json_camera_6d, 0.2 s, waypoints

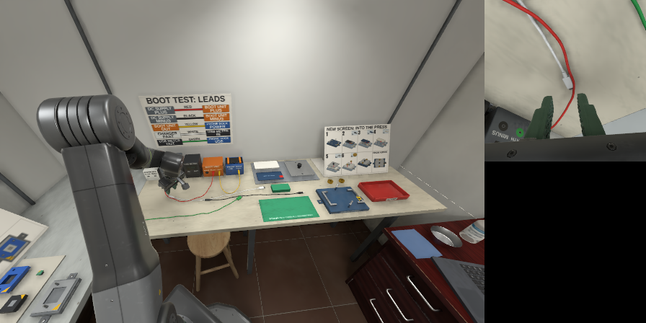R -359 140 816, -35 61 71, -50 51 -69, 30. Base. Camera 666, 0 -80 -60
{"arm": {"position": [-0.359, 0.140, 0.816], "rotation": [0.789, 0.602, -0.126, -0.504, 0.514, -0.694], "gripper": 0.030}, "base": [0.000, 0.000, 0.000]}

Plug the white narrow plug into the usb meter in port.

{"arm": {"position": [-0.373, 0.134, 0.839], "rotation": [0.819, 0.567, -0.082, -0.442, 0.533, -0.721], "gripper": 0.023}, "base": [0.000, 0.000, 0.000]}
